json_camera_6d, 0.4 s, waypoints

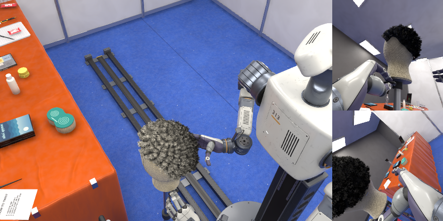R 102 170 1308, -76 49 -43, -65 -56 51, 96, tips 15 -36 106, 21 130 107, 4 130 108, -13 131 105, -30 123 86. L 34 327 1264, -52 -64 57, 42 39 82, 1, tips 13 -39 124, 21 -52 125, 10 -58 126, -12 -49 121, -28 -51 109. Base. Camera 2113, -1 -67 -74
{"right": {"position": [0.102, 0.170, 1.308], "rotation": [-0.012, -0.671, -0.741, -0.653, -0.557, 0.514], "gripper": 0.096, "thumb": [0.015, -0.036, 0.106], "index": [0.021, 0.130, 0.107], "middle": [0.004, 0.130, 0.108], "ring": [-0.013, 0.131, 0.105], "little": [-0.030, 0.123, 0.086]}, "left": {"position": [0.034, 0.327, 1.264], "rotation": [0.745, -0.663, -0.068, 0.419, 0.387, 0.822], "gripper": 0.001, "thumb": [0.013, -0.039, 0.124], "index": [0.021, -0.052, 0.125], "middle": [0.010, -0.058, 0.126], "ring": [-0.012, -0.049, 0.121], "little": [-0.028, -0.051, 0.109]}, "base": [0.000, 0.000, 0.000]}

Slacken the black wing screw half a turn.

{"right": {"position": [0.085, 0.193, 1.287], "rotation": [-0.010, -0.672, -0.741, -0.528, -0.626, 0.574], "gripper": 0.096, "thumb": [0.015, -0.023, 0.116], "index": [0.021, 0.116, 0.118], "middle": [0.004, 0.119, 0.117], "ring": [-0.013, 0.118, 0.115], "little": [-0.028, 0.114, 0.095]}, "left": {"position": [0.033, 0.329, 1.265], "rotation": [0.814, -0.571, 0.106, 0.262, 0.524, 0.810], "gripper": 0.012, "thumb": [0.012, -0.032, 0.124], "index": [0.021, -0.059, 0.125], "middle": [0.006, -0.065, 0.127], "ring": [-0.013, -0.057, 0.121], "little": [-0.029, -0.058, 0.109]}, "base": [0.000, 0.000, 0.000]}
